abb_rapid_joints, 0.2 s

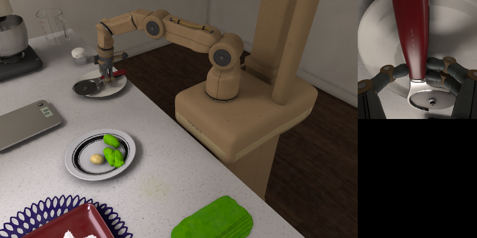R joints 61 71 41 -18 63 -163, 290 -429 24, 10 -21 -97, 9 97 -20, 19, tips 0 -17 109, 10 17 108, -10 16 109. Torso joints 523. Camera 633 530 654, -45 -60 -66, -80 60 0
MoveAbsJ [61.5,71.4,40.9,-17.9,63.1,-163.4], vmax, fine, tool0;
g_MoveTo 18.9;
Set_thumb [0.0,-17.1,108.7];
Set_index [9.7,16.6,107.9];
Set_middle [-9.7,15.7,109.4];
Set_torso [522.9];

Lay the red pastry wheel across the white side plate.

MoveAbsJ [61.5,71.8,40.4,-17.8,63.2,-163.5], vmax, fine, tool0;
g_MoveTo 21.9;
Set_thumb [0.0,-19.2,108.7];
Set_index [9.7,18.6,107.9];
Set_middle [-9.7,17.7,109.4];
